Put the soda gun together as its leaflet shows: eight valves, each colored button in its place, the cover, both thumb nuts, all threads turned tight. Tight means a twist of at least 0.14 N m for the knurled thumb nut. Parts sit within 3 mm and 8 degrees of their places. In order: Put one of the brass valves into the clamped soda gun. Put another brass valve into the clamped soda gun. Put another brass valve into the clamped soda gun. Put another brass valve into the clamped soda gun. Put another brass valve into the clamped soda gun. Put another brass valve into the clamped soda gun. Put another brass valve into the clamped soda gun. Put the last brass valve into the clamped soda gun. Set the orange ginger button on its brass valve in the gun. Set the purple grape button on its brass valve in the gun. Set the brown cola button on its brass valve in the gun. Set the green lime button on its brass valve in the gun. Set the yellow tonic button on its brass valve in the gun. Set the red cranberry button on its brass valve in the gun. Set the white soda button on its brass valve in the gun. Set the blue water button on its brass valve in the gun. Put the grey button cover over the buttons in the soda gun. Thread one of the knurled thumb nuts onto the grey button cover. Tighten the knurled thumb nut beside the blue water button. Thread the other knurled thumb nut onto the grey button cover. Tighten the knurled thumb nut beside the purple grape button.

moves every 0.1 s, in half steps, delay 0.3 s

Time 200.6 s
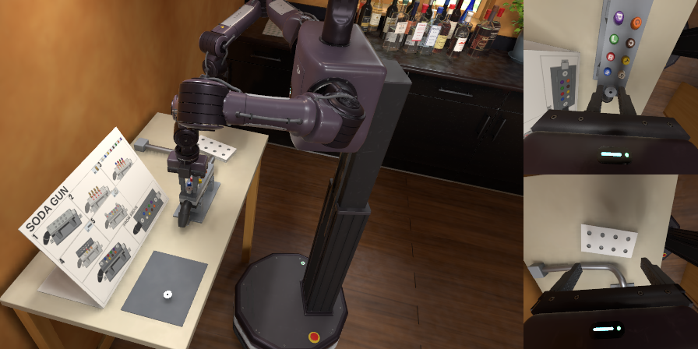C541 R474698555500600500597500477110e514604611 L462707470500600500599500511026e482597411

L502500500500390500500
L502498498500392500500
L502498498500392500500
L502500498500392502500e501522494
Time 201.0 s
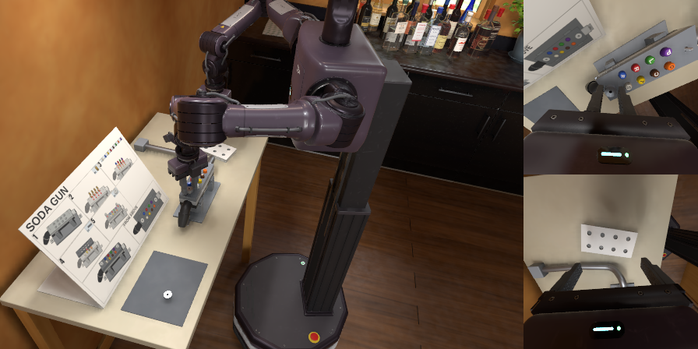C541 R474698555500600500597500477110e514604611 L462707470500600500566500575026e482602408

L502500498500392502500
L504498498500392500500
L502498500500392500500e500512500
L502500498500392500500e497500506
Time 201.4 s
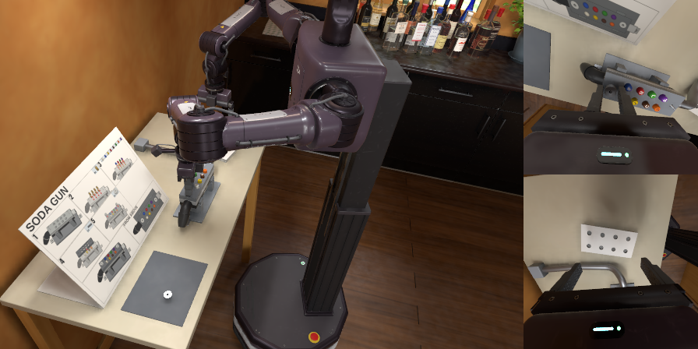C541 R474698555500600500597500477110e514604611 L462707470500600500489500599026e483608406

L502498498500392500500e497502506
L502498500500390500500e498500504
L502500498500390500500
Re496500498 L504500498500392500500e498498502
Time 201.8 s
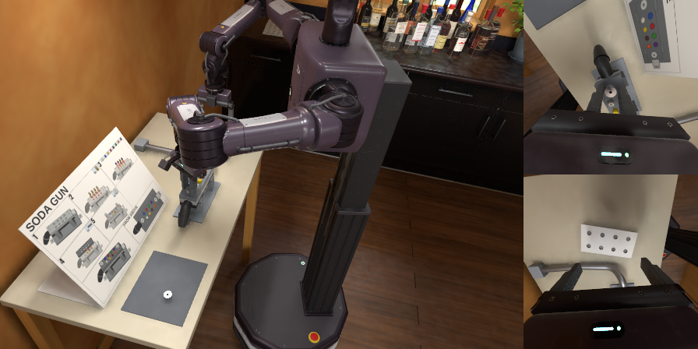C541 R474698555500600500597500477110e514604611 L462707470500600500419500559026e483611405

L504498498500392500500
L502496498500392500500e500498500
L502500498500390500500e498494504
L502498498500392500500
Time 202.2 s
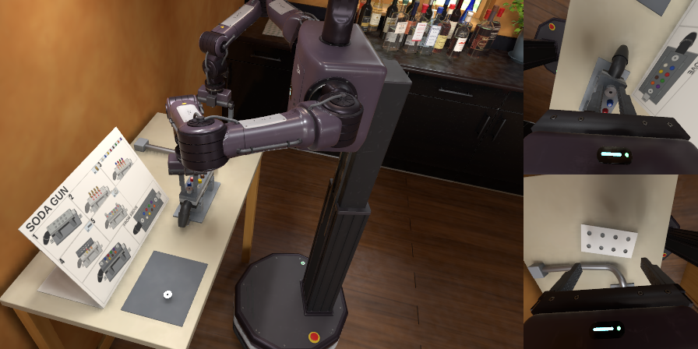C541 R474698555500600500597500477110e514604611 L462707470500600500405500469026e483611405

L502500498500400500473
L502500498500438500500
L502498498500478500500
hold
